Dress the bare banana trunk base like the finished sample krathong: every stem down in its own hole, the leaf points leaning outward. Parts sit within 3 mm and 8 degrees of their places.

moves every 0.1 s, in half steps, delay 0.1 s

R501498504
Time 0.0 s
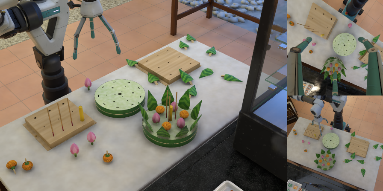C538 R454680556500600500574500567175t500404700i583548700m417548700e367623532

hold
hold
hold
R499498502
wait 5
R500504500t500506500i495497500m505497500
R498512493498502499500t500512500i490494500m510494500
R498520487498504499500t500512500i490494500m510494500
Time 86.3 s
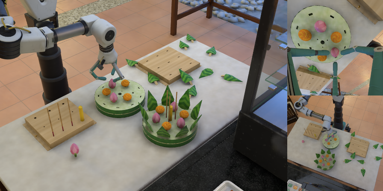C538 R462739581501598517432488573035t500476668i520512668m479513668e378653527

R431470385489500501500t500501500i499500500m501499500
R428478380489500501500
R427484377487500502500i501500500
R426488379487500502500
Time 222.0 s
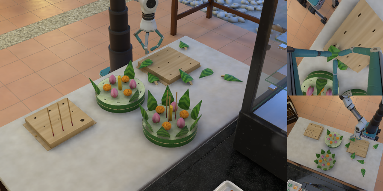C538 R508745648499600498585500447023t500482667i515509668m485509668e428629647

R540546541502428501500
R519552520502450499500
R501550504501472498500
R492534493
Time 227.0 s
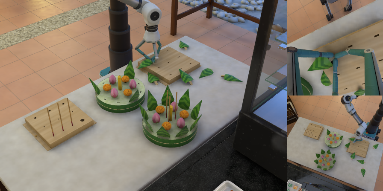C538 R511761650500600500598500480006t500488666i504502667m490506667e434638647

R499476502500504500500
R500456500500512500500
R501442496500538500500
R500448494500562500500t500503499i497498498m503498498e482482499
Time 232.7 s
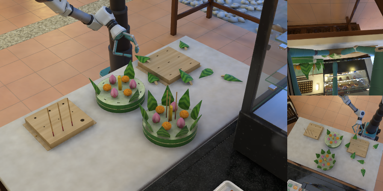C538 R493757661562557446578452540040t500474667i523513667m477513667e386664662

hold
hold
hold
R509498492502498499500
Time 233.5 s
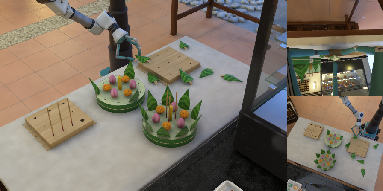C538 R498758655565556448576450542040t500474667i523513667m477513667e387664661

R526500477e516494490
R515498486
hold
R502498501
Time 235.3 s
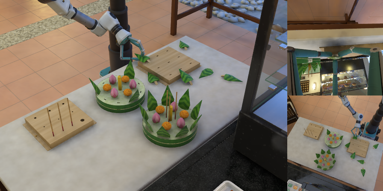C538 R501756652565556449576450542018t500485666i514508666m486508666e388662660

R501476502t500502500m503498499
R501476502
R501476504t500502500i498499500m503499500
R499476502i497499500
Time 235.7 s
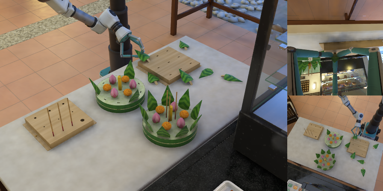C538 R501752652565556449576450542014t500487666i512506666m488507666e387660660

R499474502t500502500
R499470502t500502500m503498499
R501462490502500501500t500502500
R502454465503502503500i498499499m504497498
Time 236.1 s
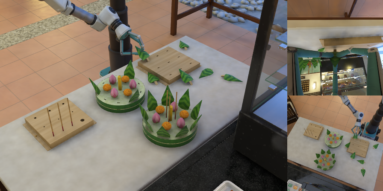C538 R501748652565556449576450542012t500488666i511506666m489507667e385658660

R499452429508506507500i497499499
R491458399512510510500e471442499
R471462391518514516500t500502499m504498498e465436504
R441466405525520520500i498500499e457434512
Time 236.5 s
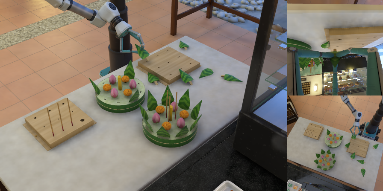C538 R500741639561561450579451536011t500488666i510505666m489506667e380649660

R415466430532524526500
R397466454533528529500i497500499m505497497
R398468456534530531500t500502499i496500499
R409472441532532533500m506496497
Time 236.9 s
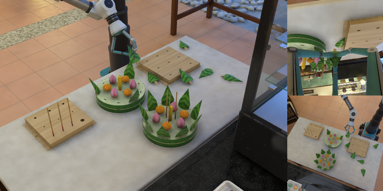C538 R485736626543578455590459516011t500489666i510505666m489507667e371639664

R421478424530530532500
R426486413526528531500t500502499
R441504426520522525500
R462528453512514516500i496500498m506497496
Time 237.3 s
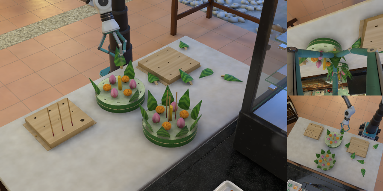C538 R469734613521591464597475494010t500489666i510505666m489506667e372635663

R481538480506508508500t500501500i497500499
Ri498501499m505498497
R498510501
Rt500501500
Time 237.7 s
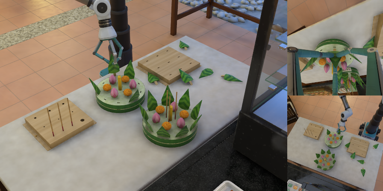C538 R465740608515593467597481489011t500489666i510505666m489507667e375636662

Ri497501499m504497497
hold
hold
hold
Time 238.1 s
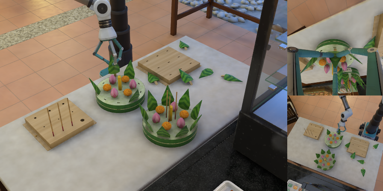C538 R465740608515593467597481489011t500489667i510506666m489507667e375636661

R501498502499502502500
R501498502499504502500e508492494
R502500501501506502500e511492493
R502500501501506502500
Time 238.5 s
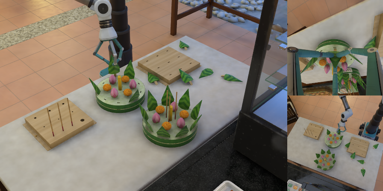C538 R465740608513593467597482487011t500489667i510506666m489507667e376635661

R499504502
R499508504499502502500
R499510504
R501510504
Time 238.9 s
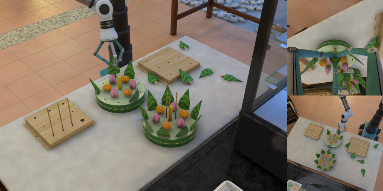C538 R465742608512594467597483485011t500489667i510506666m489507667e378636660

R501510502i498501500m505497496
R501510502
R499510502
R499510502
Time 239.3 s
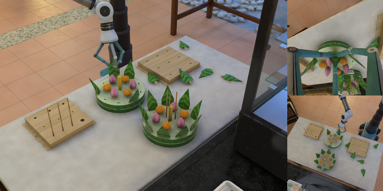C538 R465744608511594467597483485011t500489667i510506666m489507667e379636659

R499510502
R501510504
R501510504
R501510504
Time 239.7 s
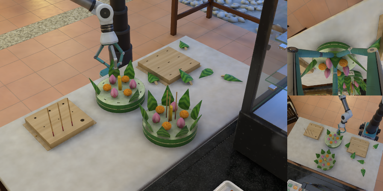C538 R465746608511594467597483485011t500489667i510506666m489507667e379637659

R499506502
hold
hold
Rm504497498
Rt500501500i499500500m501499499
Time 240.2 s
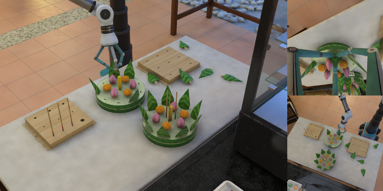C538 R465747608511594467597483485011t500489667i510506666m489507666e380637659

Rt500499500i501500500m499500500
Rt500498500i501501500m499501500
Rt500497500i502501500m498501500
Rt500497500i503502500m498501500
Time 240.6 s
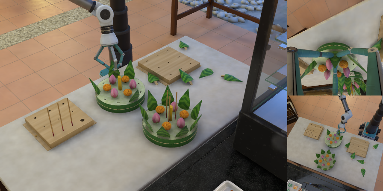C538 R465748608511594467597483485014t500487667i511506666m487508667e380637659

Rt500494500i505503500m496502500
hold
Rt500496501i503502501
Rm499500501
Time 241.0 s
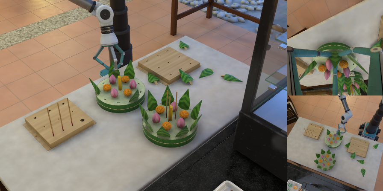C538 R465748608511594467597483485026t500480668i517510667m483510667e380637659

Ri501501501
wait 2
R498470512t500495500i505503500m495503500
R497442518t500489501i510506501m491506501
R506414506502508499500t500488514i513508516m487508516
R523408486506516495500t500484531i515508531m486508531
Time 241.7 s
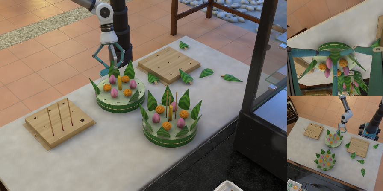C538 R465742609512593466597482485043t500472669i524514669m476514669e376636661

R553426449511528493500t500485525
R575450425513536491500t500495513i505503513m495503513e585478453
R595472416516544490500t500498503i501501503
R603480423516550488500
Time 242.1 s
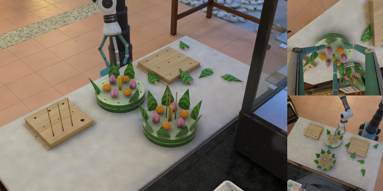C538 R473731601510595471592480468074t500457699i538522699m462522699e388632654

R610490442516554488500
R615500460518556489500
R620514482517556491500
R621526501515554492500e640518480
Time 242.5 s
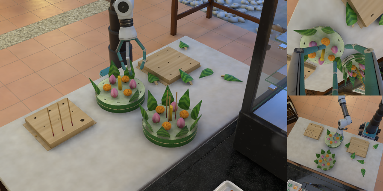C538 R493730591508597479575480438076t500456699i539522700m462522700e412632648

R619542522512550493500e628524491
R615554535510546495500
R606570545510540495500
R591576544507532496500
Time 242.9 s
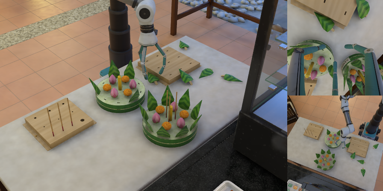C538 R513738594506599485552484416076t500456699i539522700m462522700e434638647

R562578536505522497500
R535570523
R514544510
R503520505
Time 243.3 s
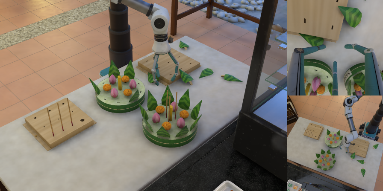C538 R524752600505599488541486410076t500456699i539522700m462522700e444646649

hold
R499498504
R499496504500500500500
R499498504
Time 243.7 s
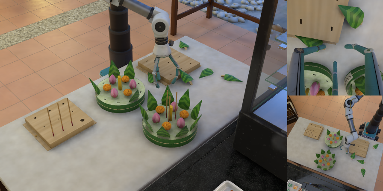C538 R524753600506599487541486410076t500456699i539522700m462522700e444646649

R499506502e510502503
R499516502
R499520502
R496520501
R489512496
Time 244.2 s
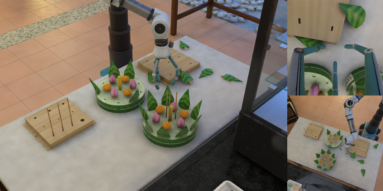C538 R524756600505599488541486410076t500456699i539522700m462522700e445647650

R481504494
R478498491
R475496492
R473496492
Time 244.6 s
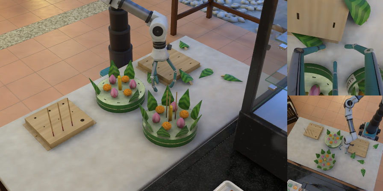C538 R521758598506599487541486410076t500456699i539522700m462522700e443648649

R473496494
R478492495
R484486499
R492476500
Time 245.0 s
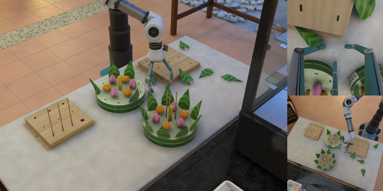C538 R517757597506599487541486410076t500456699i539522700m462522700e439647649

R495472503
R499468502
R499470504
R499470504e494484498
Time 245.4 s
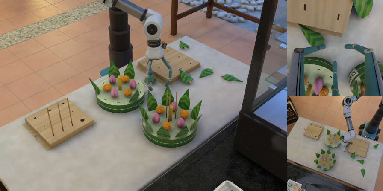C538 R516753596506599487541486410076t500456699i539522700m462522700e437645648

R499470504e494484498
Re498490499
R501488504
hold
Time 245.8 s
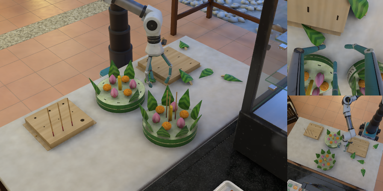C538 R515749596506599487541486410076t500456699i539522700m462522700e436642648

hold
R501496502
R499494502500502500500t500503498i498498498m503498497
R498484506499516498500t500508483i493496483m507496482
R495472509499532496500t500513469i489494470m511494469
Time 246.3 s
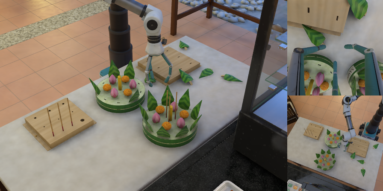C538 R516749596506599487539486409065t500460693i534519694m467519693e436642648

R490462512500552494500t500511474i491495474m509495474
R486458510499570491500t500511487i492495486m508495487e476480497
R486466512499584489500t500511497i491495496m508495497e478484497
R488476513499590489500t500505499i495497499m505497499e484488499
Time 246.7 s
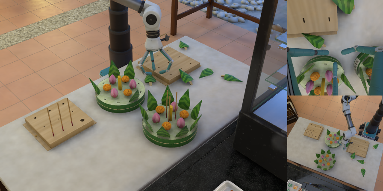C538 R514742598505599485502484401034t500477668i521512668m479512668e432639647

R488492513500592487500t500505500i496497500m504497500
R488510513498592487500t500501499i499499499m502499499
R487532515498590487500t500504498i496498498m504498498
R487550515498586487500t500501500i499500500m501500500
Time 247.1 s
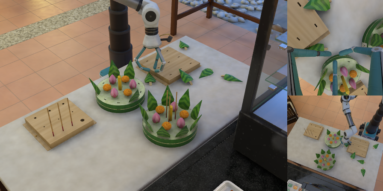C538 R511743599503598481449486415025t500481666i517509666m484509666e429640647

R489570515498574487500t500502499i497499499m503498499e503542505
R492580514497560489500t500500501i500500501m500500501e508544507
R493578515498540493500t500501500i498499500m501499500e515542507
R497566516497522495500t500499501i501500501m499501501
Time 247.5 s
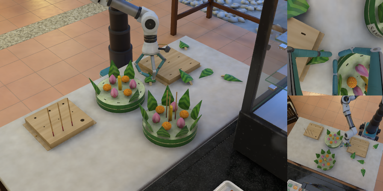C538 R510757601502598480419490442021t500483666i515509667m485509667e430647648

R499540510t500499501
hold
R499502504500500500500
hold
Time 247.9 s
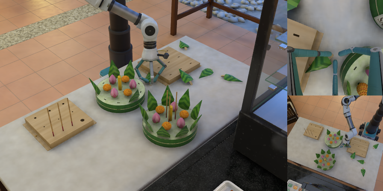C538 R509762602502598479417490445023t500482667i516509667m485509667e431650649

hold
hold
R499500504
R499506504
R498510506499500502500
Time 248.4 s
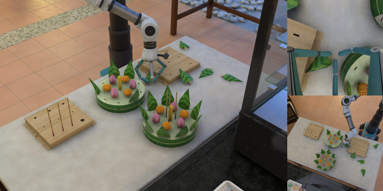C538 R509763602502598479417490445023t500482667i516509667m485509667e431651649

R500510506
R500510506
R501508504
R499508504
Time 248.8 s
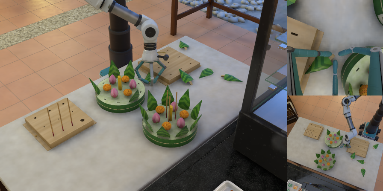C538 R509765603501598479417489445023t500482667i516509667m485509667e432652649

R501506504
R500506506
hold
R499502504
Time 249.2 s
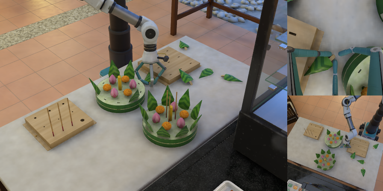C538 R509767603501598479417489445023t500482667i516509667m485509667e432653649

R499502502
R499504502
R499504504
R499496502t500500501
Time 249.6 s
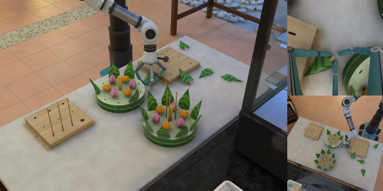C538 R509767603502598479417489445023t500482667i516509667m485509667e432653649

hold
hold
hold
hold
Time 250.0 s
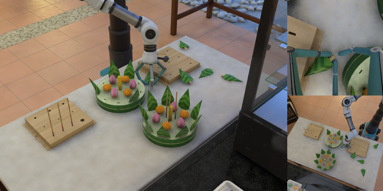C538 R509767603501598479417489445023t500482667i516509667m485509667e432653649

hold
R499498504t500503500i498499500m502498500
Rt500505500i496498500m504497500
Rt500505500
